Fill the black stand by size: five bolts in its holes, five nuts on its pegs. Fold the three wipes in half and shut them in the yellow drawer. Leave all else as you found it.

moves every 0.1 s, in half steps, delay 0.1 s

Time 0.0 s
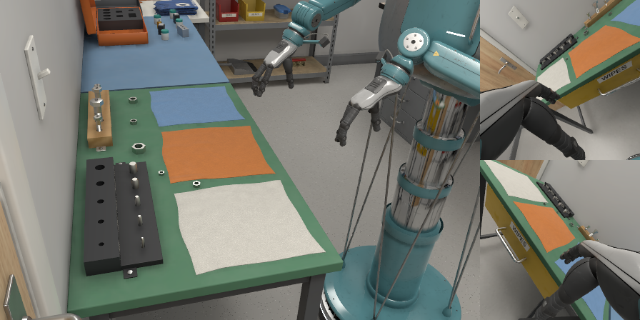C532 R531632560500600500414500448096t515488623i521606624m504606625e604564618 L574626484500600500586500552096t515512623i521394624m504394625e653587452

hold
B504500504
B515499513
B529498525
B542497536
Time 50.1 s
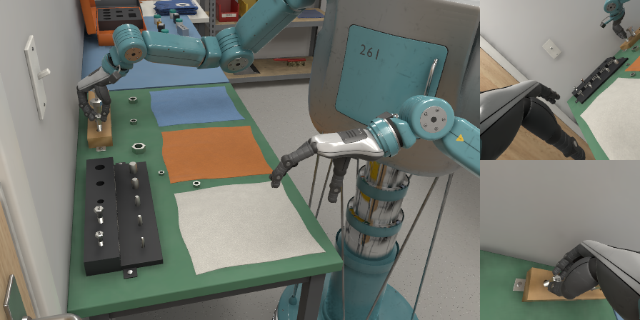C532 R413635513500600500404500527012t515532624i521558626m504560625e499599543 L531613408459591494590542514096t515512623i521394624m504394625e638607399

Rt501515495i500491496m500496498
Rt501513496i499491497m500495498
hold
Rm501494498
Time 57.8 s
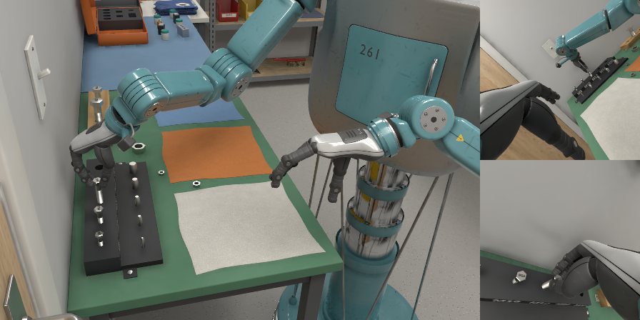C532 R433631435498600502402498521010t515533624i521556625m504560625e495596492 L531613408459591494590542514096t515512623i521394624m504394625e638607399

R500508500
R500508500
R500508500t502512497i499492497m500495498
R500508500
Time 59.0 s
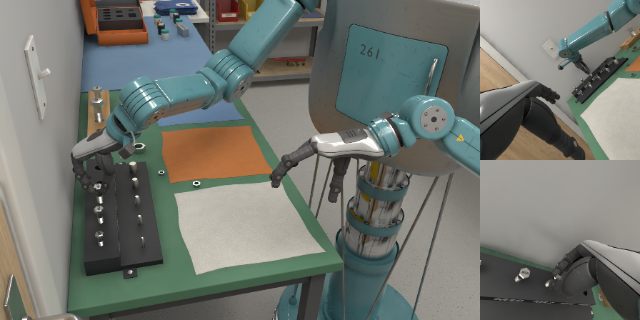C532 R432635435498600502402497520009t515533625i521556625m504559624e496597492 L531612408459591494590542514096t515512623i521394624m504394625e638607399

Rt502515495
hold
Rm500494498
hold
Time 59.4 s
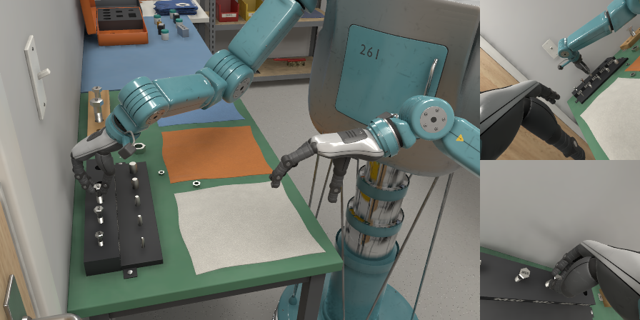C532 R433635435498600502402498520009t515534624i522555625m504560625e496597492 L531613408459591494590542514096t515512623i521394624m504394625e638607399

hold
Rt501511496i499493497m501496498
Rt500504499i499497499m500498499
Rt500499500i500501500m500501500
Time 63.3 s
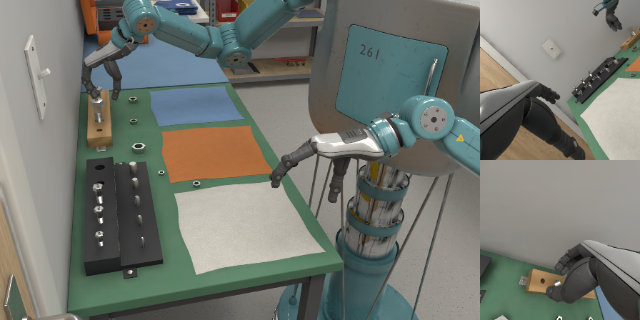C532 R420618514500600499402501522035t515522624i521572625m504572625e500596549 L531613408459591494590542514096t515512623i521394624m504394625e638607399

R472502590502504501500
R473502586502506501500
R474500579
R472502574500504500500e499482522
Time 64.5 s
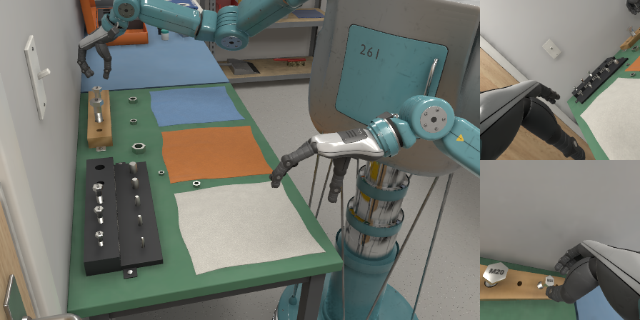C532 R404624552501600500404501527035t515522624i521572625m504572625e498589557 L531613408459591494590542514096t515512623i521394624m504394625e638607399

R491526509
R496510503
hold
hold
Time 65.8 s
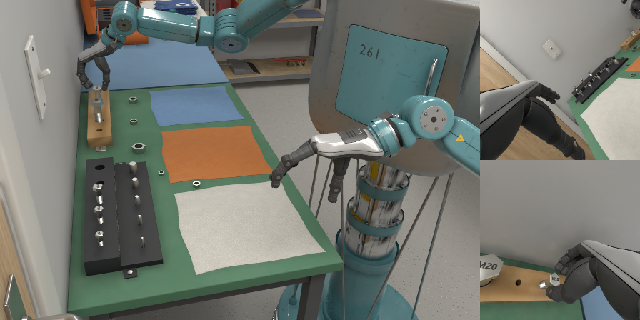C532 R402632554500600500404500527035t515522624i521572625m504572625e498590555 L531613408459591494590542514096t515512623i521394624m504394625e638607399

R500510500
hold
hold
hold
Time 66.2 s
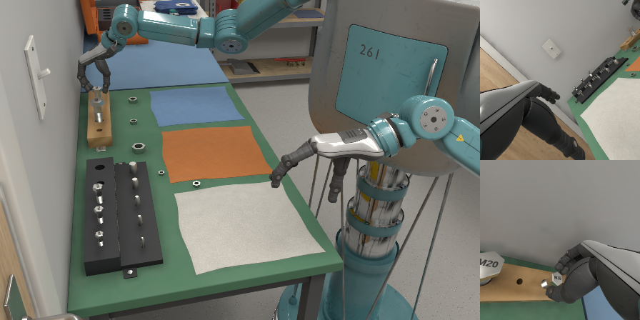C532 R402633554500600500404500527035t515522624i521572625m504572625e498591555 L531613408459591494590542514096t515512623i521394624m504394625e638607399

Rt501506500i500496500m500495500
hold
Ri500496500m500495500
Rt500504500i500496500m500495500
Rt500504500i500496500m500495500
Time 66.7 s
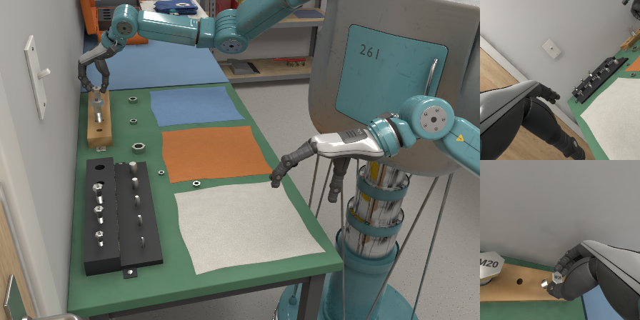C532 R402633554500600500404500527024t515528624i521567625m504566625e498591555 L531613408459591494590542514096t515512623i521394624m504394625e638607399

Rt500504500i500496500m500495500
Rt500499500i500498500m500499500
Rt500509498i500495499m500497499
Rt501519494i500490497m500495498
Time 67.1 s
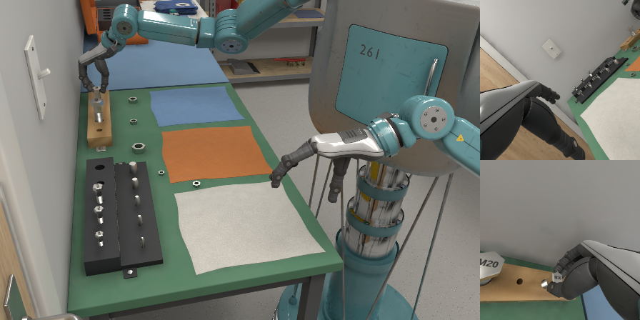C532 R402633554500600500404500527020t515529625i521564625m504563626e498591555 L531613408459591494590542514096t515512623i521394624m504394625e638607399

Rt502527490i499485494m500492496
Rm500491496
Rt502518494i499489496
Rt501516495i500490497m501492497
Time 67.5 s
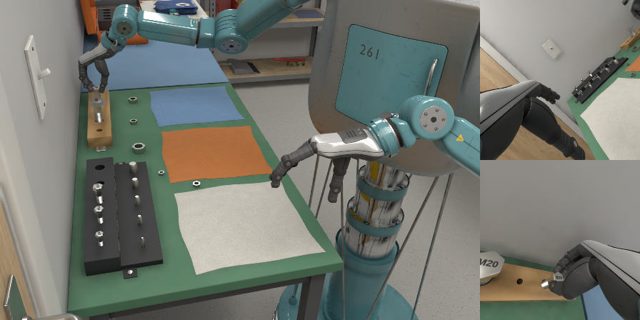C532 R403633554500600500404500527016t516532624i521563625m503563625e498591555 L531613408459591494590542514096t515512623i521394624m504394625e638607399

hold
hold
R500498500
R500492500
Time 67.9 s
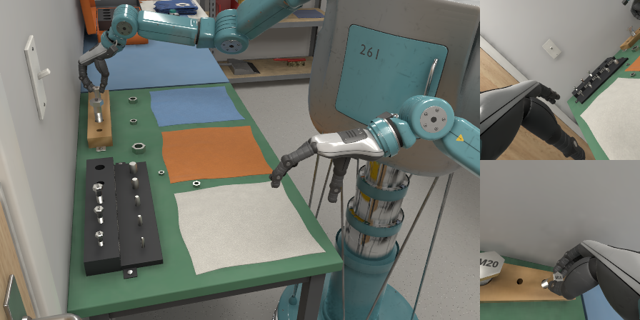C532 R403633554500600500404500527017t516531624i522562625m504563625e498591555 L531613408459591494590542514096t515512623i521394624m504394625e638607399

R500488500
R500486500
R500486500
R500486500t501518494i499489497m500491497
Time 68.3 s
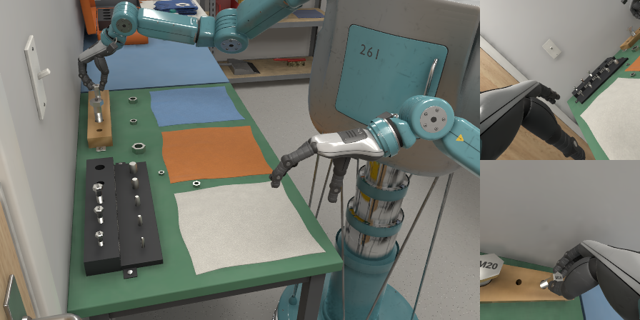C532 R403631554500600500404500527017t516531624i522562625m504563625e498590555 L531613408459591494590542514096t515512623i521394624m504394625e638607399

R500486500t502521493i499488496m500490496
R500486500t502523491i499486495
R500486500t502524491m501489496
R500488500
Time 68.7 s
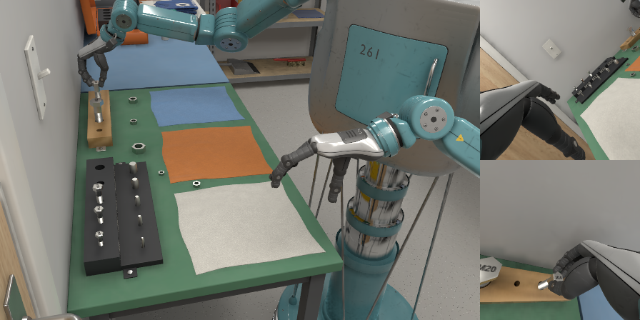C532 R403628554500600500404500527016t516532624i522562625m503563625e498589556 L531613408459591494590542514096t515512623i521394624m504394625e638607399

R500488500i498486495m501489495
R500490500
R500494500
hold
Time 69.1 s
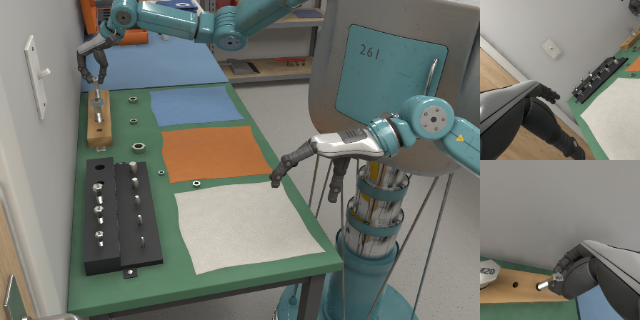C532 R403626554500600500404500527016t516532624i521562625m504563625e497589556 L531613408459591494590542514096t515512623i521394624m504394625e638607399

hold
R509480500
R519462504
R528458500
R534466492
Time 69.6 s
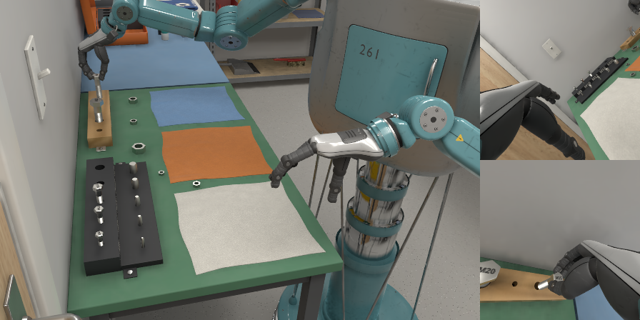C532 R406621554500600500404500527016t516532624i521562625m504563625e499589558 L531612408459591494590542514096t515512623i521394624m504394625e638607399

R545474477
R553480463
R552490449
R543494439
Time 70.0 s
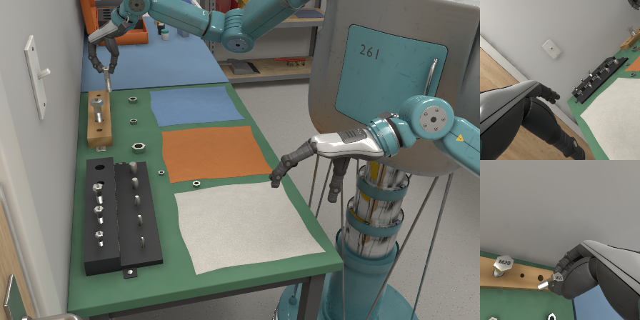C532 R416616547500600500404500527016t516532624i521562625m504563625e505593559 L531613408459591494590542514096t515512623i521394624m504394625e638607399

R536498431
R533500425e502512488
R531500416e497510485
R528500413
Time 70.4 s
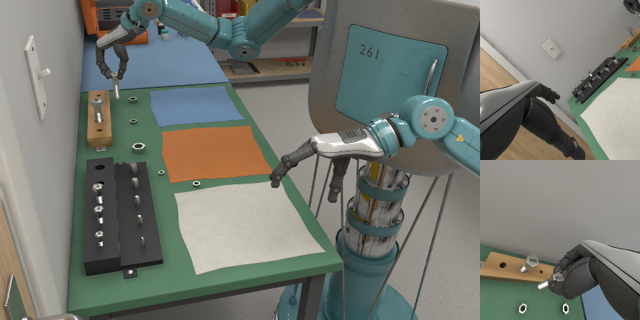C532 R422616534500600500404500527016t516532624i521562625m504563625e507596556 L531613408459591494590542514096t515512623i521394624m504394625e638607399

R526498409
R522500407
R520500403
R518500402
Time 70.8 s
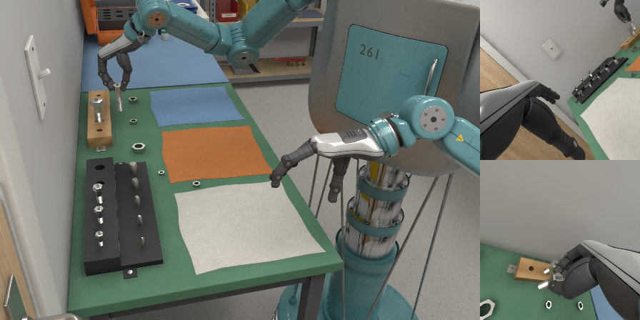C532 R427616515500600500404500527016t516532624i521562625m504563625e503598548 L531613408459591494590542514096t515512623i521394624m504394625e638607399

R515498403
R513498404
R512500406
R510500409
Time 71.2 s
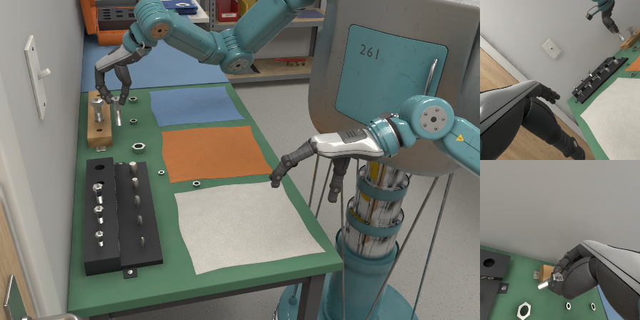C532 R430616495500600500404500527016t516532624i521562625m504563625e497600536 L531613408459591494590542514096t515512623i521394624m504394625e638607399

R506500412
R501500416
R496504417
R492508420
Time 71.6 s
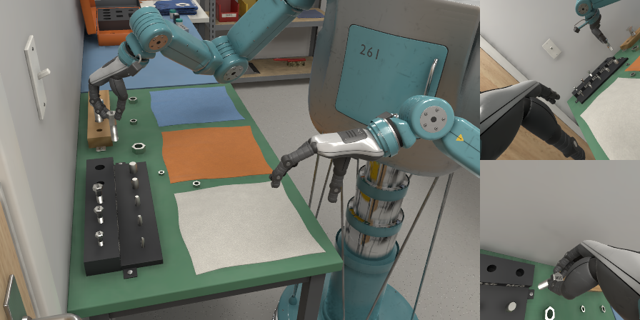C532 R431617474500600500404500527016t516532624i521562625m504563625e493600522 L531613408459591494590542514096t515512623i521394624m504394625e638607399

R490512423
R491512431t501524491
R493514439
R494516446
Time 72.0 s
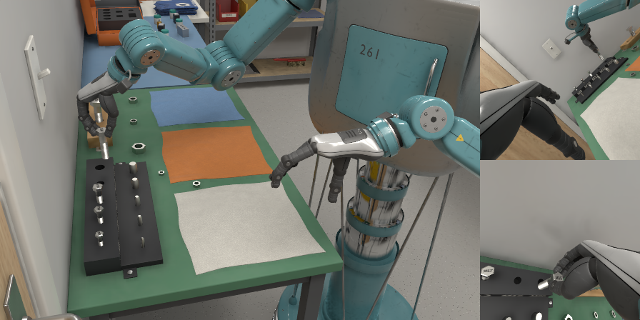C532 R429620460501600500404500527016t515532624i521562625m504563625e492598509 L531613408459591494590542514096t515512623i521394624m504394625e638607399

R496522454
R499526465
R500518479
R499506493
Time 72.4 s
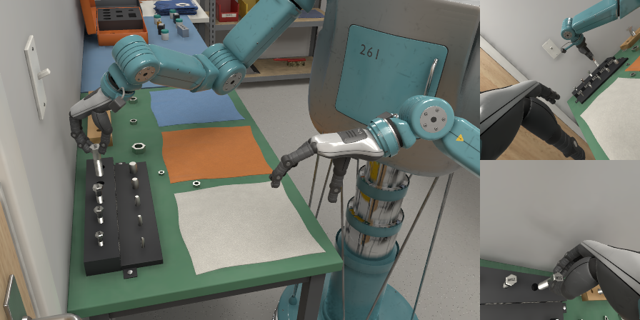C532 R429624452501600500404500527016t515532624i521562625m504563625e492598503 L531613408459591494590542514096t515512623i521394624m504394625e638607399

hold
hold
R501500498499500502500
R502502497501500503500
R503504495
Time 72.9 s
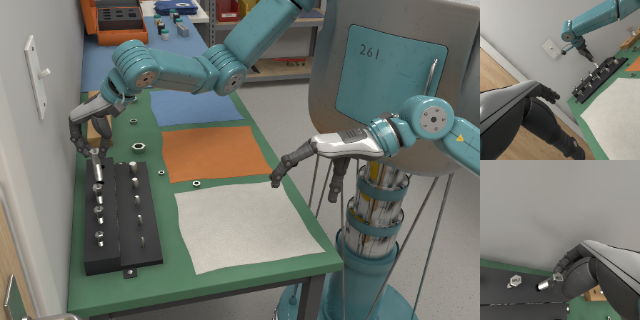C532 R429624452499600500404499527016t515532624i521562625m504563625e493598503 L531613408459591494590542514096t515512623i521394624m504394625e638607399

R502506497501500503500
R501506498
R502506501
hold
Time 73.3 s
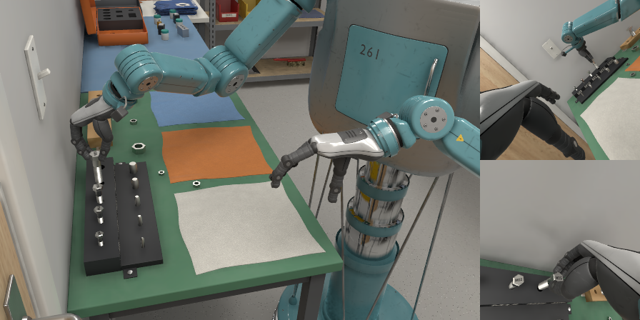C532 R429626451498600500404498527016t515532624i521562625m504563625e493599503 L531613408459591494590542514096t515512623i521394624m504394625e638607399

R500504500
R500504500
R500504500
R499502502
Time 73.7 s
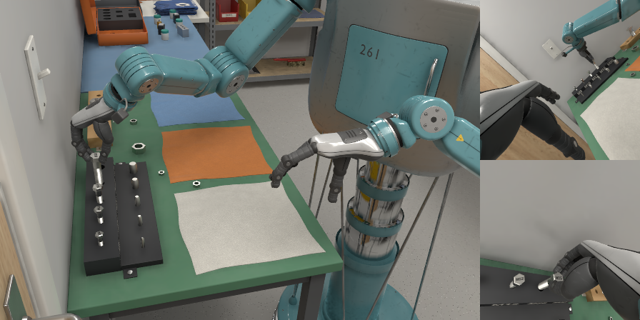C532 R429627451498600500404498527016t515532624i521562625m504563625e494599503 L531613408459591494590542514096t515512623i521394624m504394625e638607399

R500504500
R500504500
R500506500e495498504
R500506500
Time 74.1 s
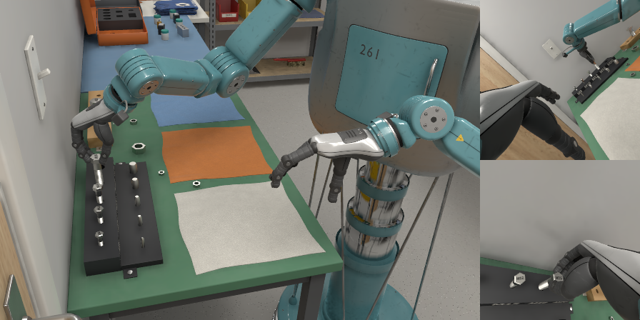C532 R429628451498600500404498527016t515532624i521562625m504563625e493599503 L531613408459591494590542514096t515512623i521394624m504394625e638607399

R500508500
R500508500
R500508500
R500508500
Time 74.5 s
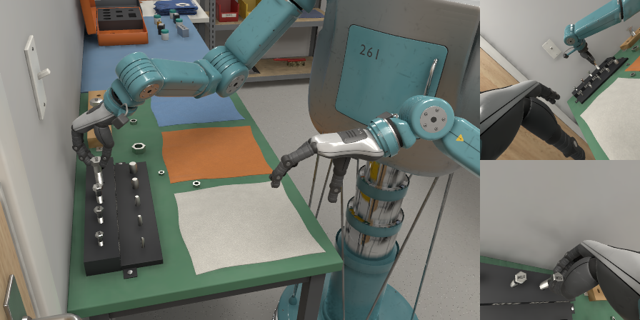C532 R429629451498600501404498527016t515532624i521562625m504563625e494599504 L531613408459591494590542514096t515512623i521394624m504394625e638607399

R500510500
R500508500
R501508498
R501506498
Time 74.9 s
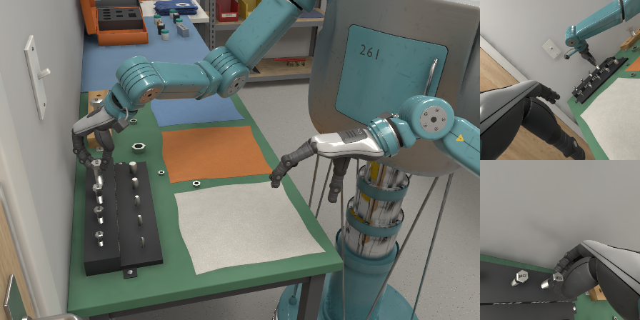C532 R429631451498600500404498527016t515532624i521562625m504563625e494600504 L531613408459591494590542514096t515512623i521394624m504394625e638607399

R500506500
R500504500
R500504500
R500504500
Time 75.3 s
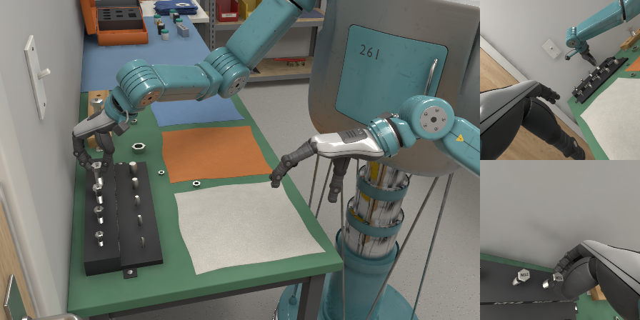C532 R429633451498600500404498527016t515532624i521562625m504563625e494600504 L531613408459591494590542514096t515512623i521394624m504394625e638607399

R500504500
R502504501
R502506501
R500500500
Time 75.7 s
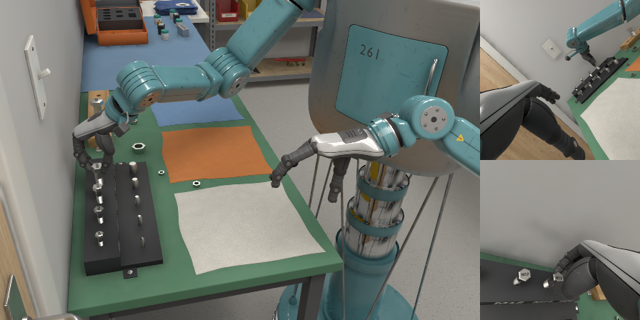C532 R429633451498600500404498527016t515532624i521562625m504563625e495600504 L531612408459591494590542514096t515512623i521394624m504394625e638607399

hold
hold
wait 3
Rt500523492i500487496m501489495
Rt500511497i500494498m501495498
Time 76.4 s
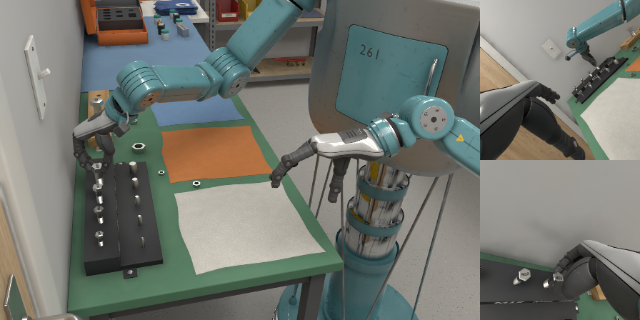C532 R429633451498600500404498527016t515532624i521562625m504563625e495600504 L531613408459591494590542514096t515512623i521394624m504394625e638607399

Rt500499500i499500500m500499500
Ri499501500m500501500
Rt501499500i500502500m500502500
Rt500499500i500502500m500502500
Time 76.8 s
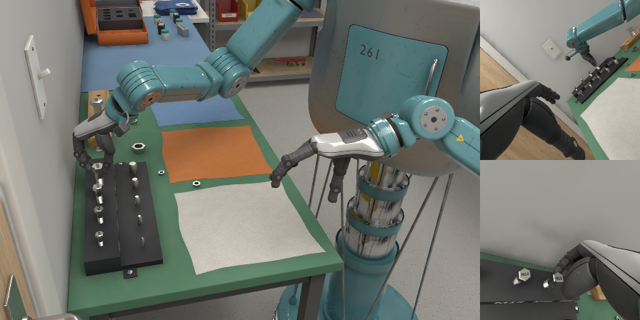C532 R429633451498600500404498527020t515529624i520563625m504564626e495600504 L531613408459591494590542514096t515512623i521394624m504394625e638607399

Rt500497500i500504500m500503500
Rt500492500i500509500m500507500
Rt500493500
Ri500504500m500504500
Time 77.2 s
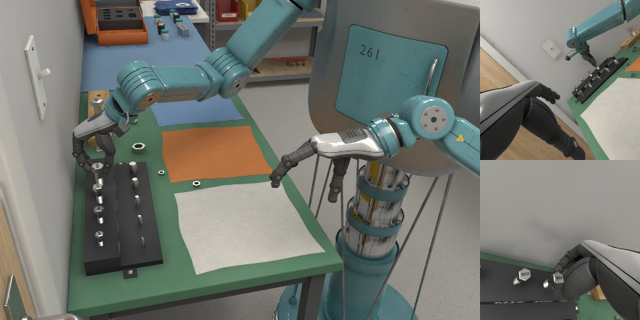C532 R429633451498600500404498527033t515523624i521571625m504571626e495600504 L531613408459591494590542514096t515512623i521394624m504394625e638607399

hold
hold
R500480500
R501460503
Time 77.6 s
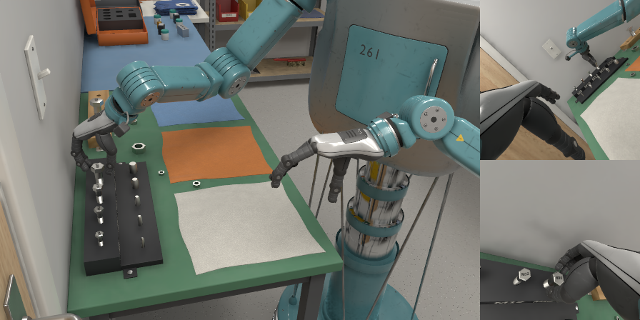C532 R429630451498600500404498527036t515521624i521572625m504572626e494600504 L531613408459591494590542514096t515512623i521394624m504394625e638607399

R503450511
R508452523
R510456544
R508462564i500501500m500501500
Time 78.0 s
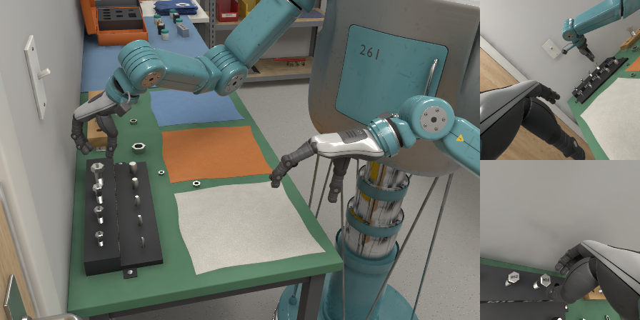C532 R431621458498600500404498527036t515521624i521572625m504572626e493599507 L531613408459591494590542514096t515512623i521394624m504394625e638607399

R505476574501498498500
R498488577t500498500i500502500m500502500
R491496582501494498500
R484496590500492496500t500498500i500502500m500502500
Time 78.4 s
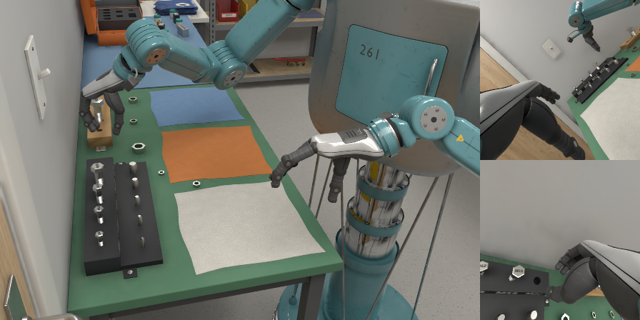C532 R430618474499600500403499524039t515520624i521574625m504574626e493600521 L531613408459591494590542514096t515512623i521394624m504394625e638607399

R479496594500492496500
R477496595501494498500e506486579
R473496593500498500500
R470494594500502500500
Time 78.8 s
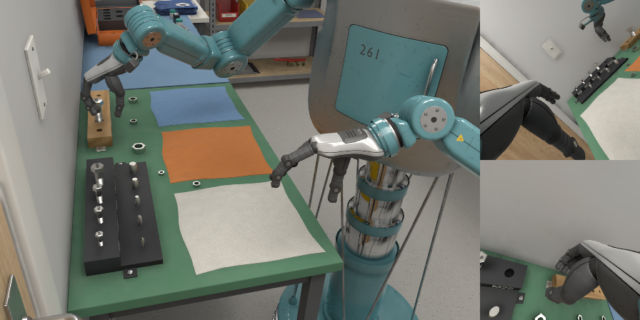C532 R425617492500600500402500521041t515519624i521575625m504575626e495598537 L531612408458591494590542514096t515512623i521394624m504394625e638607399

R469494593500504500500
R467494592500506500500
R467494587500508500500
R467496580502508501500
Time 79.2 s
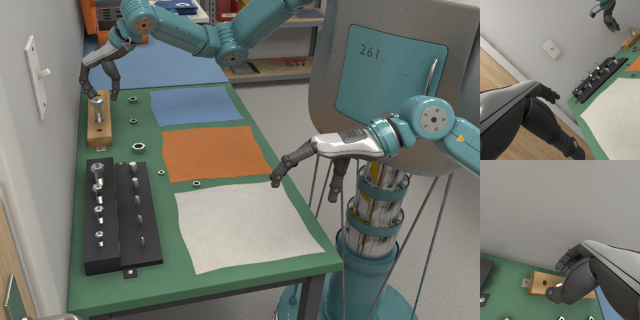C532 R418616513500600500403500525041t515519624i521575625m504575626e497595546 L531613408459591494590542514096t515512623i521394624m504394625e638607399

R469498567
R472502558500504500500
R476516544500502500500
R477534533
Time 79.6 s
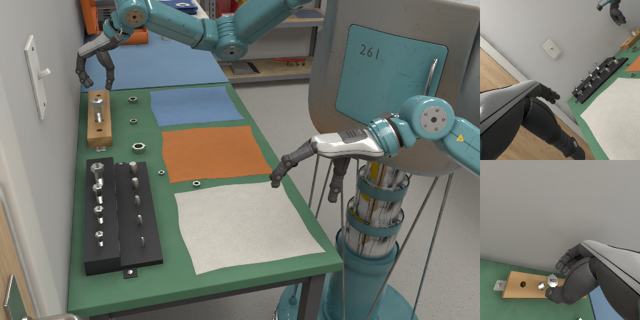C532 R413617523501600500404501527041t515519624i521575625m504575626e497593550 L531613408459591494590542514096t515512623i521394624m504394625e638607399

R479546525
R483546518
R492532509
R498512503
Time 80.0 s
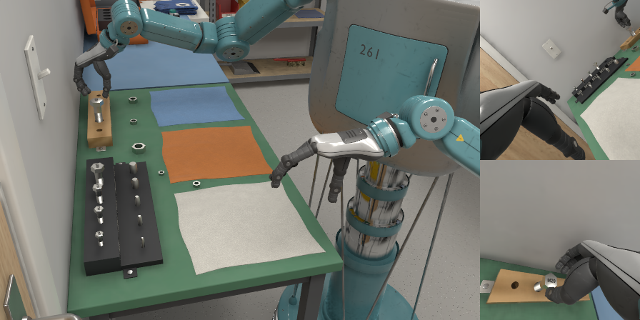C532 R410626527501600500404501527041t515519624i521575625m504575626e498594549 L531613408459591494590542514096t515512623i521394624m504394625e638607399

hold
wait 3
R500504500
R500508500
R500512500
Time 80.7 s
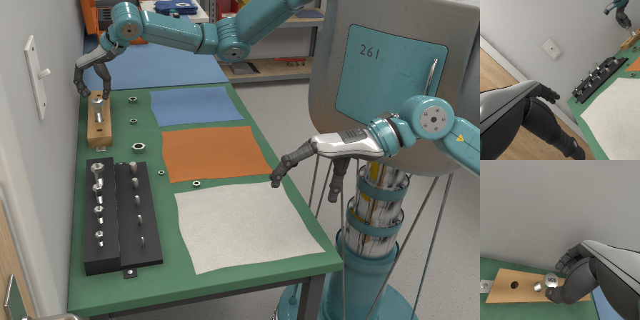C532 R409626527500600500404500527041t515519624i521575625m504575626e498594549 L531613408459591494590542514096t515512623i521394624m504394625e638607399

R500512500
R500512500
R500512500
R500512500
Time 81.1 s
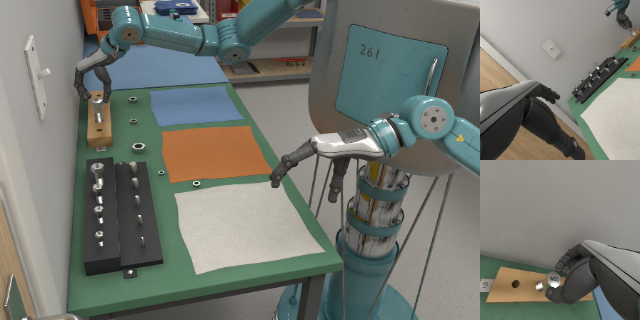C532 R409629527500600500404500527041t515519624i521575625m504575626e499595549 L531613408459591494590542514096t515512623i521394624m504394625e638607399

R500510500
R500508500
hold
hold
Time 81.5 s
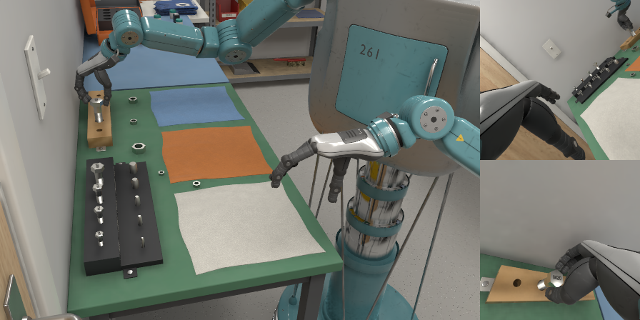C532 R409631527500600500404500527041t515519624i521575625m504575626e499596549 L531613408459591494590542514096t515512623i521394624m504394625e638607399

hold
Rt501505500i500496500m500494500
hold
Rt500505500i500496500m500494499
Rt500504500i500496500m500494499
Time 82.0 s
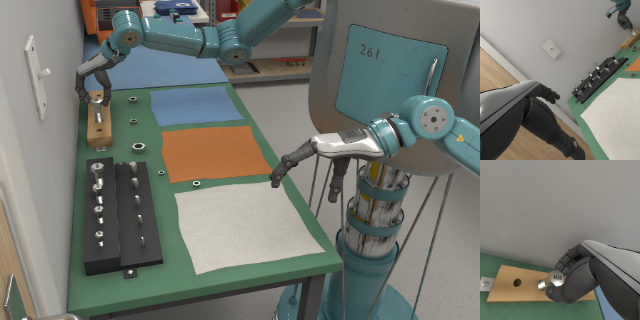C532 R409631527500600500404500527033t515523624i521571625m504570626e499596549 L531613408459591494590542514096t515512623i521394624m504394625e638607399

Rt500504500i500496500m500495500
Rt500499500i500496500m500496500
Rt500504499i500498500m501500500
Rt501517496i500492498m501497498
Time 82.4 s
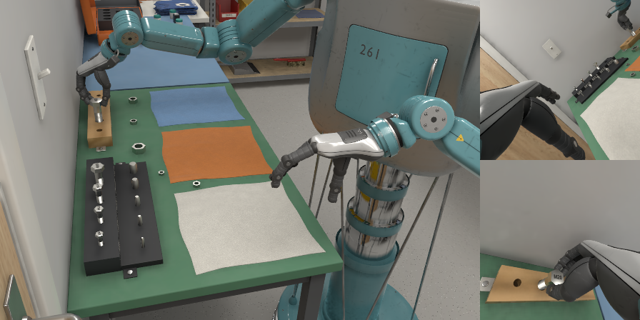C532 R409630527500600500404500527029t515523625i521568625m504565625e499596549 L531613408459591494590542514096t515512623i521394624m504394625e638607399

Rt503529491i500486496m501494497
Rt503531489i499482494m500491496
Rt503528490m500489496
Rt502520494i499486496m500491497
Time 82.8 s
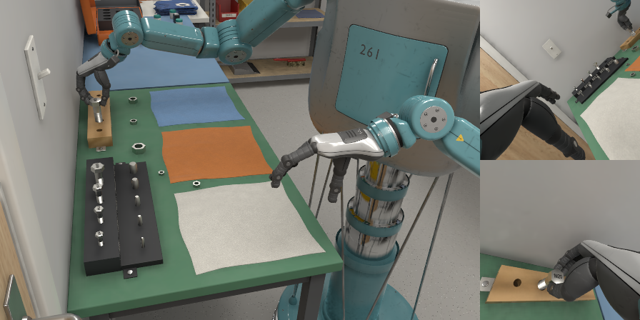C532 R409631527500600500404500527025t515528624i521568625m504566625e499596549 L531613408459591494590542514096t515512623i521394624m504394625e638607399

hold
hold
hold
R500496500
R500492500
